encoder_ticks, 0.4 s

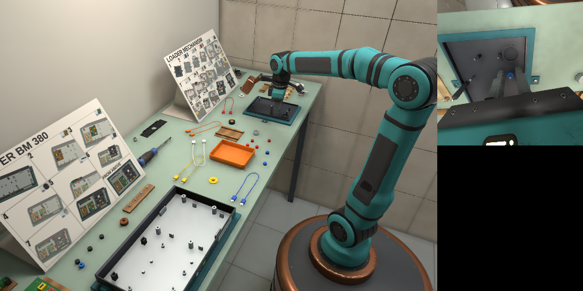R joints 7 -9 118 0 71 -43, 545 -58 876, 0 0 -100, -59 81 0, 24. Base. Camera -303 898 1613, 64 -49 -59, -60 -80 0
2126,1946,3387,2049,2857,1561,24,0,0,2048

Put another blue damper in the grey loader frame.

2124,1937,3374,2049,2880,1566,21,0,0,2048
